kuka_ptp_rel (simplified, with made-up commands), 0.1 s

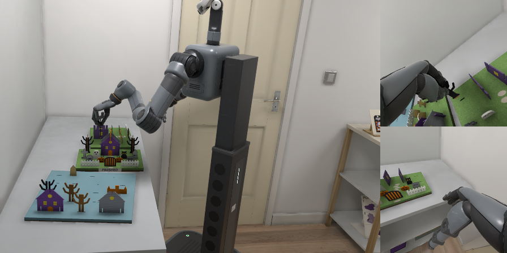R joints 26 72 -59 114 -135 27 -108, 431 -110 78, -10 52 -85, 99 2 -10, 96, tips 17 -13 122, 29 106 123, 6 107 125, -18 107 121. L joints 1 42 -30 122 -4 -94 84, 484 295 134, 4 5 -100, -71 -70 -6, 0, tips 16 -41 123, 24 -54 125, 6 -54 124, -14 -42 57. Torso joints 808. Base. Camera -811 1639 764, 47 -82 -32, -85 -52 9

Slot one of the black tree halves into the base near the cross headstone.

R: PTP_REL {A1 0.00, A2 0.02, A3 -0.03, A4 -0.04, A5 0.04, A6 -0.07, A7 -0.04}
L: PTP_REL {A1 -0.02, A2 -0.29, A3 -0.62, A4 -0.98, A5 -0.57, A6 0.70, A7 0.36}
